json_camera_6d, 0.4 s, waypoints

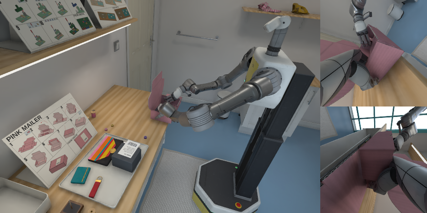R 50 -48 1580, -82 33 48, -30 47 -83, 0, tips 17 40 133, 27 53 135, 7 55 134, -12 56 131. L -23 70 1386, -54 53 65, -30 60 -74, 18, tips 16 -36 132, 25 -71 135, 7 -70 135, -11 -68 131. Base. Camera 851, 7 -83 -55
{"right": {"position": [0.050, -0.048, 1.580], "rotation": [0.495, 0.820, 0.287, -0.296, 0.470, -0.832], "gripper": 0.000, "thumb": [0.017, 0.040, 0.133], "index": [0.027, 0.053, 0.135], "middle": [0.007, 0.055, 0.134], "ring": [-0.012, 0.056, 0.131]}, "left": {"position": [-0.023, 0.070, 1.386], "rotation": [0.789, 0.592, 0.164, -0.299, 0.603, -0.739], "gripper": 0.018, "thumb": [0.016, -0.036, 0.132], "index": [0.025, -0.071, 0.135], "middle": [0.007, -0.070, 0.135], "ring": [-0.011, -0.068, 0.131]}, "base": [0.000, 0.000, 0.000]}

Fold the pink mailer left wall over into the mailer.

{"right": {"position": [0.049, -0.046, 1.581], "rotation": [0.493, 0.820, 0.291, -0.295, 0.472, -0.831], "gripper": 0.000, "thumb": [0.009, 0.066, 0.122], "index": [0.021, 0.039, 0.128], "middle": [0.006, 0.050, 0.132], "ring": [-0.012, 0.054, 0.130]}, "left": {"position": [-0.023, 0.074, 1.385], "rotation": [0.803, 0.563, 0.196, -0.301, 0.667, -0.681], "gripper": 0.000, "thumb": [0.010, -0.057, 0.124], "index": [0.023, -0.055, 0.130], "middle": [0.006, -0.060, 0.131], "ring": [-0.011, -0.063, 0.129]}, "base": [0.000, 0.000, 0.000]}
